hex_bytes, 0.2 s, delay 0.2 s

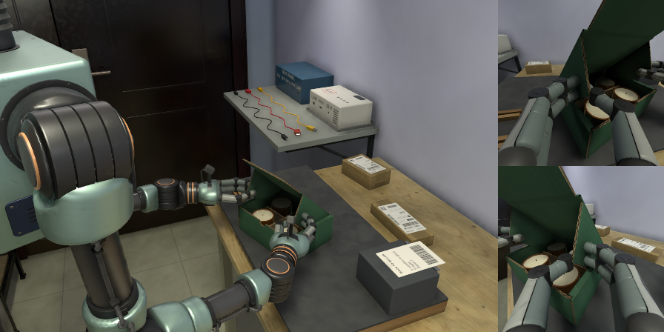R 108 610 847, 31 7 95, 95 0 -31, 3, tips 0 -9 145, 12 12 147, -12 11 148. L -14 610 993, 99 7 12, 12 0 -99, 3, tips 0 10 145, 12 -10 148, -12 -10 148. Base. Camera 772, -1 47 88, 100 3 0

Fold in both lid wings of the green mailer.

8008057FF800800800FFF8008008008008108018007F27F28057FC801800800800FFF800800800800800800800800800800800800
